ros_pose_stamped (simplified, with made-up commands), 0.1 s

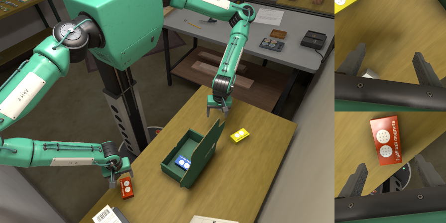R 300 -400 945, 0 -1 -100, -56 -83 1, 78. L 475 123 981, 0 -1 -100, -85 -53 1, 78. Base. Camera 758 -548 1843, -45 48 -76, 79 61 -8
right_pose: {position: {x: 0.3001, y: -0.4004, z: 0.9450}, orientation: {x: 0.957, y: -0.291, z: 0.002, w: 0.003}}
right_gripper: {position: 0.0782}
left_pose: {position: {x: 0.4753, y: 0.1231, z: 0.9806}, orientation: {x: 0.874, y: -0.486, z: 0.001, w: 0.005}}
left_gripper: {position: 0.0779}
base: {forward: 0.0000, left: 0.0000, turn_left: 0.000}

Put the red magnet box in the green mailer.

right_pose: {position: {x: 0.3002, y: -0.4005, z: 0.9449}, orientation: {x: 0.957, y: -0.291, z: 0.002, w: 0.003}}
left_pose: {position: {x: 0.5090, y: 0.1495, z: 0.9729}, orientation: {x: 0.795, y: -0.607, z: -0.001, w: 0.005}}
